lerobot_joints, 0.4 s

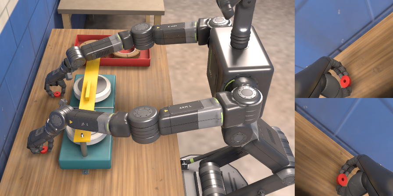R joints 84 12 -88 34 67 -47 29, 746 -158 815, 1 1 -100, 100 2 1, 26, tips 15 24 125, 24 65 126, 6 65 126, -10 40 66, -21 39 60. L joints 89 12 -103 36 78 -44 34, 742 163 815, 0 0 -100, -100 -1 0, 26, tips 15 -25 125, 24 -65 126, 6 -66 126, -10 -40 66, -21 -39 60. Torso joints 243. Base. Camera 396 987 1851, -4 -73 -68, -100 2 4
{"right_j1.pos": 84.0, "right_j2.pos": 11.8, "right_j3.pos": -87.6, "right_j4.pos": 33.6, "right_j5.pos": 66.9, "right_j6.pos": -46.8, "right_j7.pos": 29.1, "right_grip.pos": 27, "right_thumb_x.pos": 14.8, "right_thumb_y.pos": 23.9, "right_thumb_z.pos": 124.6, "right_index_x.pos": 24.0, "right_index_y.pos": 65.4, "right_index_z.pos": 126.0, "right_middle_x.pos": 6.1, "right_middle_y.pos": 65.0, "right_middle_z.pos": 125.5, "right_ring_x.pos": -9.7, "right_ring_y.pos": 40.2, "right_ring_z.pos": 66.5, "right_little_x.pos": -21.2, "right_little_y.pos": 39.1, "right_little_z.pos": 60.1, "left_j1.pos": 88.7, "left_j2.pos": 12.4, "left_j3.pos": -103.5, "left_j4.pos": 35.7, "left_j5.pos": 78.0, "left_j6.pos": -43.7, "left_j7.pos": 34.3, "left_grip.pos": 27, "left_thumb_x.pos": 15.0, "left_thumb_y.pos": -24.7, "left_thumb_z.pos": 125.1, "left_index_x.pos": 23.8, "left_index_y.pos": -65.5, "left_index_z.pos": 125.9, "left_middle_x.pos": 6.1, "left_middle_y.pos": -65.5, "left_middle_z.pos": 125.9, "left_ring_x.pos": -9.8, "left_ring_y.pos": -40.2, "left_ring_z.pos": 66.2, "left_little_x.pos": -21.4, "left_little_y.pos": -39.4, "left_little_z.pos": 59.9, "t1.pos": 243.5, "forward.pos": 0.0, "left.pos": 0.0, "turn_left.pos": 0.0}

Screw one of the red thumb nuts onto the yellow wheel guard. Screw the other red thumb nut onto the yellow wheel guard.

{"right_j1.pos": 85.2, "right_j2.pos": 12.9, "right_j3.pos": -87.2, "right_j4.pos": 35.8, "right_j5.pos": 66.9, "right_j6.pos": -48.5, "right_j7.pos": 29.5, "right_grip.pos": 9, "right_thumb_x.pos": 16.8, "right_thumb_y.pos": 45.4, "right_thumb_z.pos": 118.5, "right_index_x.pos": 22.8, "right_index_y.pos": 53.5, "right_index_z.pos": 122.8, "right_middle_x.pos": 6.1, "right_middle_y.pos": 57.1, "right_middle_z.pos": 122.5, "right_ring_x.pos": -9.7, "right_ring_y.pos": 40.2, "right_ring_z.pos": 63.5, "right_little_x.pos": -20.7, "right_little_y.pos": 39.1, "right_little_z.pos": 57.5, "left_j1.pos": 90.1, "left_j2.pos": 13.0, "left_j3.pos": -103.4, "left_j4.pos": 37.3, "left_j5.pos": 77.6, "left_j6.pos": -45.3, "left_j7.pos": 35.8, "left_grip.pos": 8, "left_thumb_x.pos": 17.9, "left_thumb_y.pos": -53.6, "left_thumb_z.pos": 115.2, "left_index_x.pos": 21.8, "left_index_y.pos": -52.1, "left_index_z.pos": 121.5, "left_middle_x.pos": 5.7, "left_middle_y.pos": -53.0, "left_middle_z.pos": 120.2, "left_ring_x.pos": -9.8, "left_ring_y.pos": -40.2, "left_ring_z.pos": 61.7, "left_little_x.pos": -20.4, "left_little_y.pos": -39.9, "left_little_z.pos": 55.9, "t1.pos": 243.4, "forward.pos": 0.0, "left.pos": 0.0, "turn_left.pos": 0.0}
